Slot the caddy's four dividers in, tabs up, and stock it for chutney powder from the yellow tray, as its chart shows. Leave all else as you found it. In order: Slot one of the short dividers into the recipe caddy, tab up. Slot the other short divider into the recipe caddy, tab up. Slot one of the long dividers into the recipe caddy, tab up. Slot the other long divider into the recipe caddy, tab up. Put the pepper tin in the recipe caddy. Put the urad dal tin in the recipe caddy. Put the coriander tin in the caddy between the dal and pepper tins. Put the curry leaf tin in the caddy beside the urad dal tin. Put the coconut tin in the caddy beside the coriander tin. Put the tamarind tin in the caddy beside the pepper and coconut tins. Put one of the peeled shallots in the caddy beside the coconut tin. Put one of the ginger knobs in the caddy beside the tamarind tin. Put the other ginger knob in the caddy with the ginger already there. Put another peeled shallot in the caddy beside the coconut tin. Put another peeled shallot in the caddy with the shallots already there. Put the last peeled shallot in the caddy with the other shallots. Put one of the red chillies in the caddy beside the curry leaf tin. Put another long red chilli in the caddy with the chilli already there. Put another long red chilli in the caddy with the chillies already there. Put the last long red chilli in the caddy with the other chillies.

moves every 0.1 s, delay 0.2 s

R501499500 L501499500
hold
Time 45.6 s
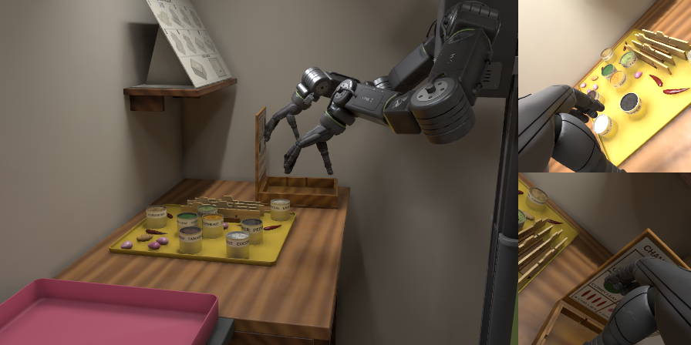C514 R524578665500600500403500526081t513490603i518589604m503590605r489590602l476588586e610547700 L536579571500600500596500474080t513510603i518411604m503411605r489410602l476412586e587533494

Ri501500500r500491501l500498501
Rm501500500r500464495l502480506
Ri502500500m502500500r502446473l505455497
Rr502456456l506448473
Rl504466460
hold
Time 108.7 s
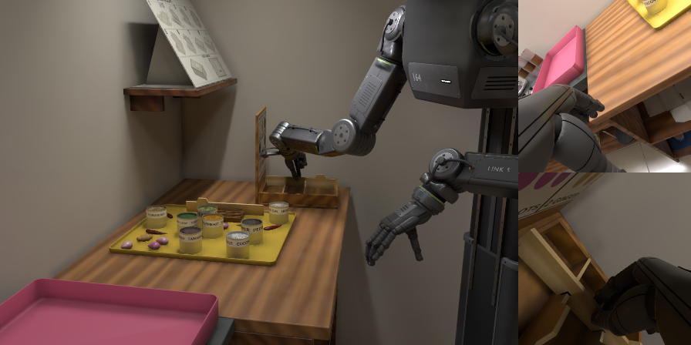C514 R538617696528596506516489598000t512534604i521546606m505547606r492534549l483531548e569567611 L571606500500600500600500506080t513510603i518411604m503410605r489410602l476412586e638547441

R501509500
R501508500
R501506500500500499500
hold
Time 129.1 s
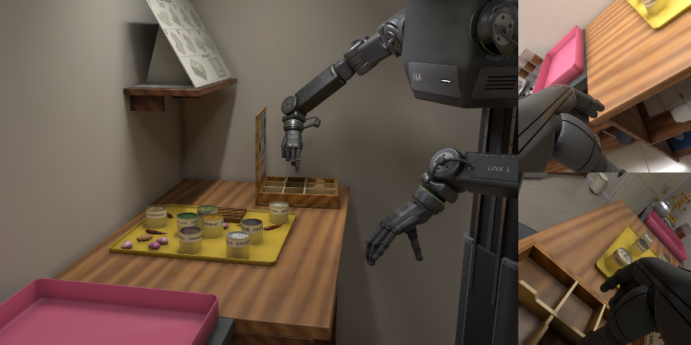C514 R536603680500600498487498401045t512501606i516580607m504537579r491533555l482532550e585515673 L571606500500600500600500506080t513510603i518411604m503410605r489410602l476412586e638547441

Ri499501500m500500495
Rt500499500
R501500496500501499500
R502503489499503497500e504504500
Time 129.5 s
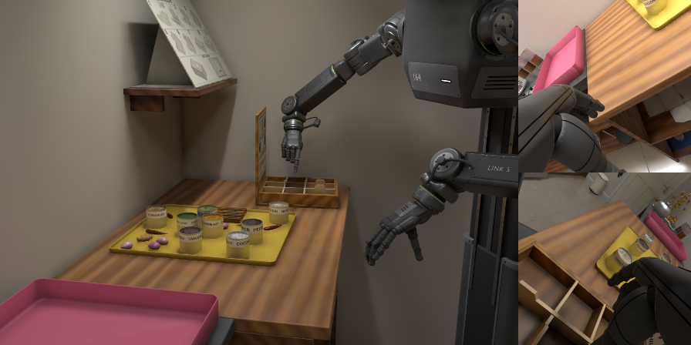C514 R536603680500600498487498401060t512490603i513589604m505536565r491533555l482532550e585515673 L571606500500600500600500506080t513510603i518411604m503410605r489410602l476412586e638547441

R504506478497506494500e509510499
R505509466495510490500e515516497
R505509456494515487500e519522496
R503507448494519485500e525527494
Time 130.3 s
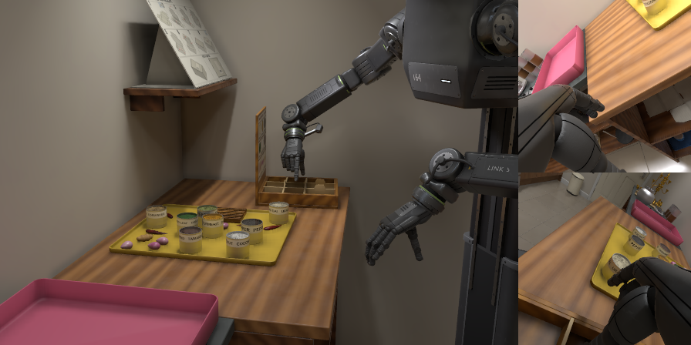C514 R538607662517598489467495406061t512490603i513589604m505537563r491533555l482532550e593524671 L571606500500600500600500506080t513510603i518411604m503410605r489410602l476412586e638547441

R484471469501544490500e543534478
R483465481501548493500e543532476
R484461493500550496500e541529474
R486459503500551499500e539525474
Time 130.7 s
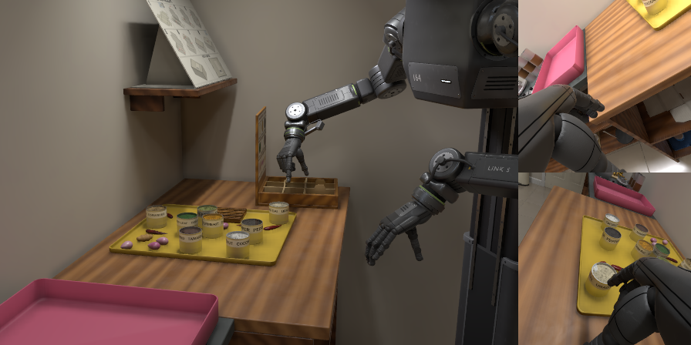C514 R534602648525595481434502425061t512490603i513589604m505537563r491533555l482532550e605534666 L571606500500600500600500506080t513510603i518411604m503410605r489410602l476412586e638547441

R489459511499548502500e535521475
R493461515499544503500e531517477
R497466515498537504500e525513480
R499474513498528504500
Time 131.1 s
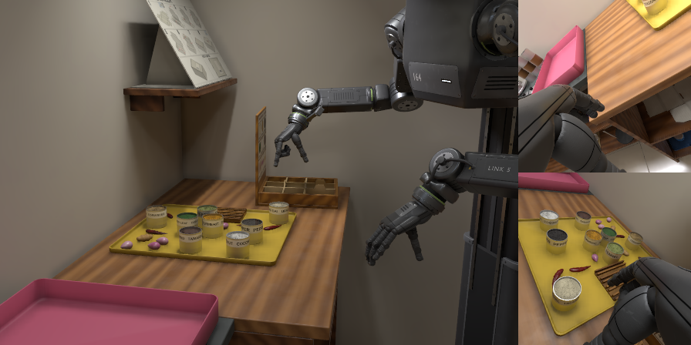C514 R529590646515594470405505469061t512490603i513589604m505537563r491533555l482532550e617542659 L571606500500600500600500506080t513510603i518411604m503410605r489410602l476412586e638547441

R500483509498518503500
hold
hold
hold
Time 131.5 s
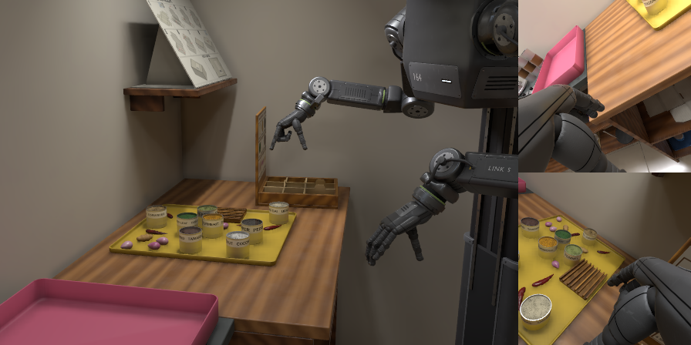C514 R528581651500594466400501503061t512490603i513589604m505537563r491533555l482532550e624546653 L571606500500600500600500506080t513510603i518411604m503410605r489410602l476412586e638547441

hold
hold
B500500505
B501502517
B502504533
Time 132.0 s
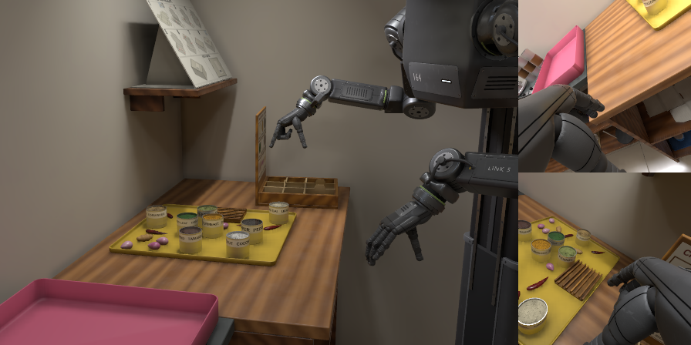C514 R527580651498594465400500506061t512490603i513589604m505537563r491533555l482532550e624546653 L571606500500600500600500506080t513510603i518411604m503410605r489410602l476412586e638547441

B503506548
B504507560
B504508568
B504508572
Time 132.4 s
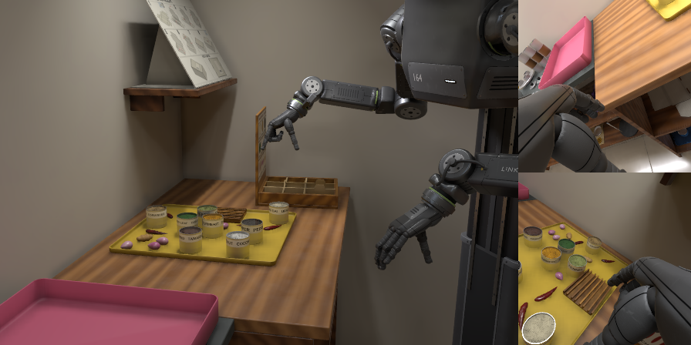C514 R519580641501594465400500497061t512490603i513589604m505537563r491533555l482532550e615546651 L575606494500600499599500514080t513510603i518411604m503410605r489410602l476412586e648547441

B504509572
B504508569
B504507562
B503506551
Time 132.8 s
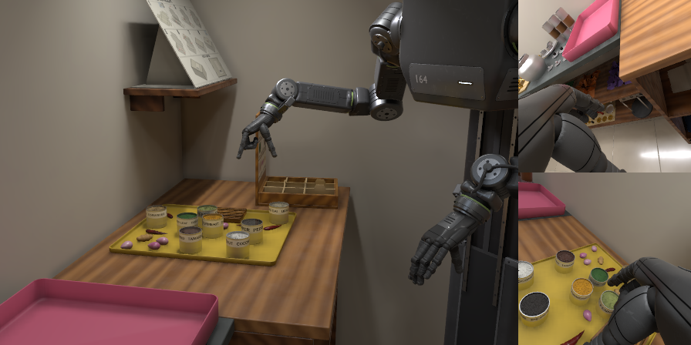C514 R502580612508594466403500476061t512490603i513589604m505537563r491533555l482532550e594546642 L588606481500600500594500535080t513510603i518411604m503410605r489410602l476412586e669547444

B502505538
B501503522
hold
hold
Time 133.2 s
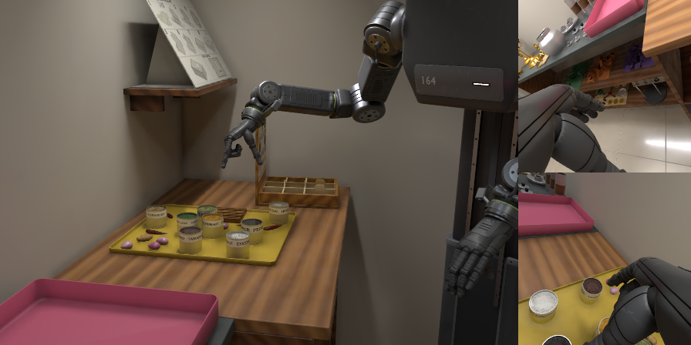C514 R494580589513594468408500462061t512490603i513589604m505537563r491533555l482532550e580546633 L599606472500600500587500549080t513510603i518411604m503410605r489410602l476412586e685547448

hold
hold
hold
hold
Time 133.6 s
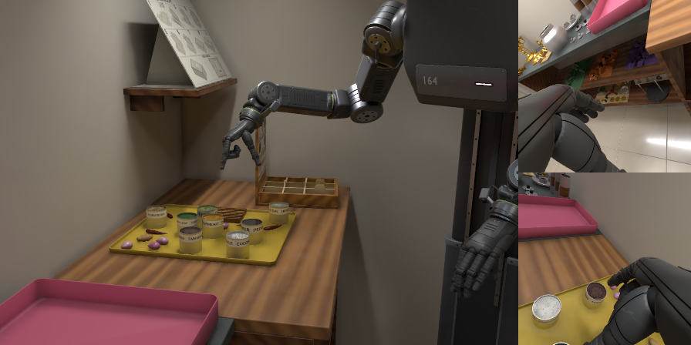C514 R493580587514594468408500460061t512490603i513589604m505537563r491533555l482532550e579546632 L600606472500600499587500550080t513510603i518411604m503410605r489410602l476412586e687547449

R501501499 L501501499
R501506500e500506500 L501506500e500506500
R500514500e500514500 L501514500e500514500
R500523500e500523500 L500524500e500523501
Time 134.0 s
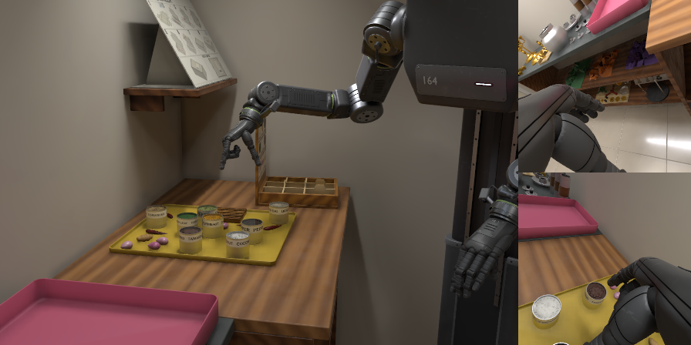C514 R493580587514594468408500460061t512490603i513589604m505537563r491533555l482532550e579546632 L600606472500600500587500550080t513510603i518411604m503410605r489410602l476412586e687547449

R500531500e500528499 L500532500e500528502
R501533500e501530499 L500533500e500530502
R501531500e501530499 L501531500e500529501
R501529500e500529500 L501529500e500529500
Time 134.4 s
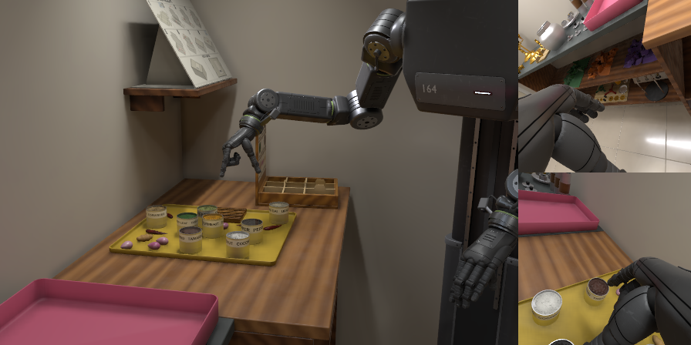C514 R493586587514594468408500460061t512490603i513589604m505537563r491533555l482532550e579551632 L600612472500600500587500550080t513510603i518411604m503410605r489410602l476412586e687553449

R501528500e500529500 L501528500e500529499
R501529500e500529500 L500529500e500529500
R500527499e500528500 L500528500e500528500
R500524499e499526501 L500524499e500527499
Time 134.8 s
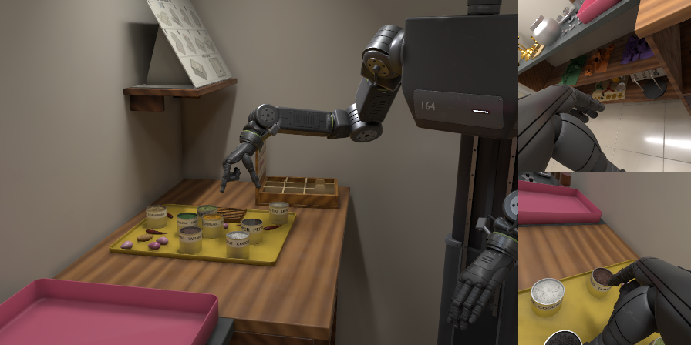C514 R493596587514594468408500460061t512490603i513589604m505537563r491533555l482532550e579561631 L600622472500600500587500550080t513510603i518411604m503410605r489410602l476412586e687562449

R500516499e499522502 L501517499e500522498
R501508500
L501503500
hold
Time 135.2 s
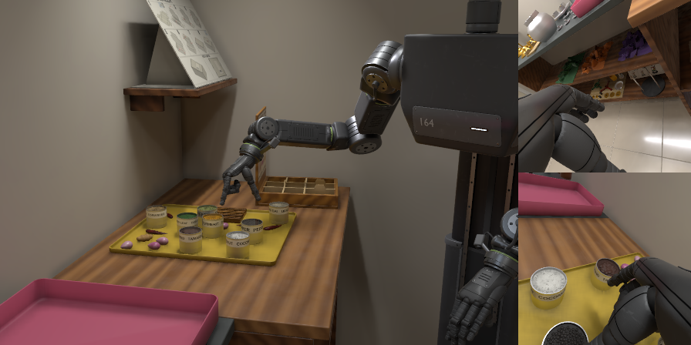C514 R493604587514594468408500460061t512490603i513589604m505537563r491533555l482532550e579569632 L600630472500600500587500550080t513510603i518411604m503410605r489410602l476412586e687570449

hold
R501501500
R506501500503503501500t500505501i500495501
R513502501506505502500
R520502502509508504500i500496501
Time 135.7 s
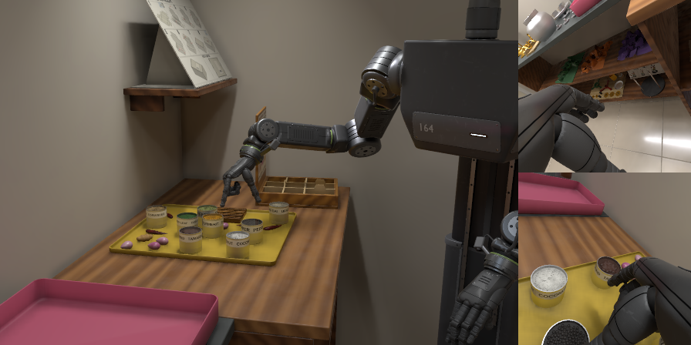C514 R493604587514594468408500460061t512490603i513589604m505537563r491533555l482532550e579570632 L600631472500600499587500550080t513510603i518411604m503410605r489410602l476412586e687572449

R524503503511510504500t500503501i500497501
R523503502511510504500t500507501i500492501m500500499r500500499l500501500
R520502502510509503500t500502500i500497500m500499500r501500500
R513501501t500503501i500497501
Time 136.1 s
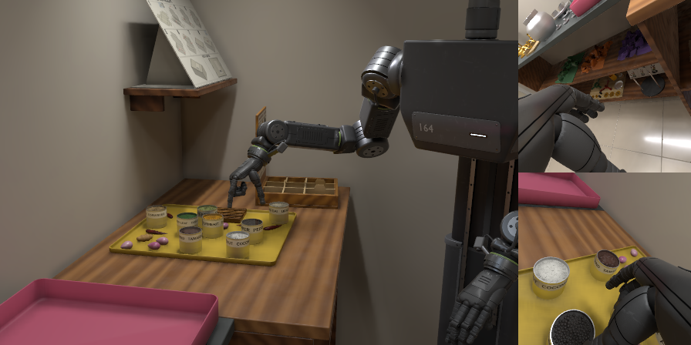C514 R498605588509596475406500467053t512495604i513584605m505537563r491533555l482532550e586571631 L600631472500600499587500550080t513510603i518411604m503410605r489410602l476412586e687572449

Rt500510501i500491501m500500498r500501499l500500499
Rt500501500i500499500m500501500r500500501l501500500
Rt500506500i500494500m500500499r500500499l500500499
Rt501509500i501490500m500500497r500500498l500500498
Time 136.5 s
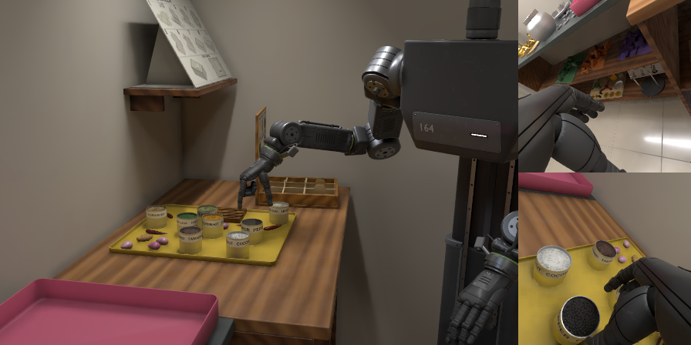C514 R503606589505598483403500474044t512500606i513577607m505536562r492534555l482533550e592571630 L600631472500600500587500550080t513510603i518411604m503410605r489410602l476412586e687572449

Rt501514500i501486500m500500497l500500498
Rt500492499i500509499m500500502r500500501l500500501
hold
R500500500m500500503
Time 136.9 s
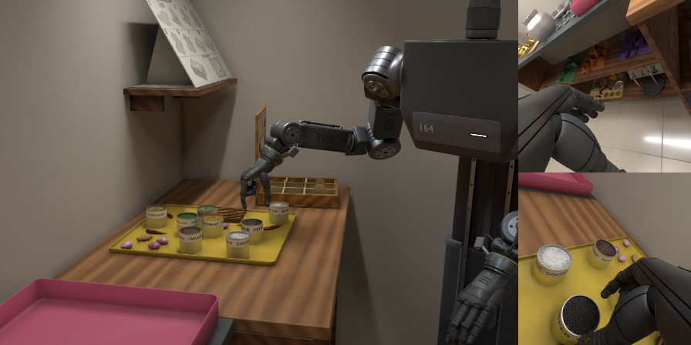C514 R503606589505598483403500475028t513511606i513565607m505537559r492534553l482533548e592571630 L600631472500600500587500550080t513510603i518411604m503410605r489410602l476412586e687572449

hold
hold
R496511494
R493522489
